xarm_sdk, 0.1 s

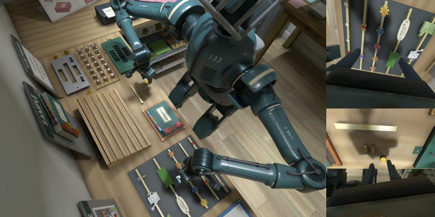R 245 -197 51, -19 -4 -98, 26 -97 -1, 35. L 369 321 112, 0 0 -100, 100 -1 0, 110. Base. Camera 609 367 936, -33 -37 -87, -83 55 9
right.set_servo_cartesian([244.6, -197.4, 50.5, -179.6, 11.5, 15.1])
right.set_gripper_position(272)
left.set_servo_cartesian([369.0, 321.3, 111.8, 179.8, 0.0, 89.2])
left.set_gripper_position(850)
base.move(0.0, 0.0, 0.0)

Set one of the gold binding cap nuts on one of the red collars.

right.set_servo_cartesian([241.7, -208.2, 49.6, -180.0, 11.5, 17.6])
left.set_servo_cartesian([369.3, 321.6, 111.5, 179.8, 0.0, 89.1])
base.move(0.0, 0.2, 0.0)
